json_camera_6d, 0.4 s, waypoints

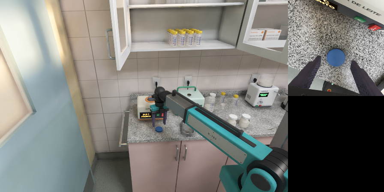R 113 209 1175, 3 88 47, 95 -17 26, 76. Camera 804, -2 -88 -47
{"arm": {"position": [0.113, 0.209, 1.175], "rotation": [-0.305, -0.443, 0.843, 0.952, -0.166, 0.257], "gripper": 0.076}}

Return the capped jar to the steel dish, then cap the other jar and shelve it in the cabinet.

{"arm": {"position": [0.115, 0.250, 1.197], "rotation": [-0.304, -0.445, 0.842, 0.952, -0.164, 0.257], "gripper": 0.076}}
